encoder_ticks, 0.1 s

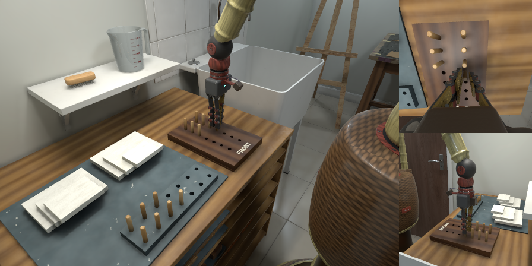R joints -3 31 36 85 0 28 -7, 600 29 813, -1 0 -100, 18 -98 0, 19. Torso joints 265. Base. Camera 42 613 1310, 62 -55 -56, -67 -75 -1
2016,2397,2457,3019,2049,2367,1965,19,265,0,0,2048

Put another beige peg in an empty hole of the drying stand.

2017,2389,2457,3024,2053,2366,1959,30,265,0,0,2048
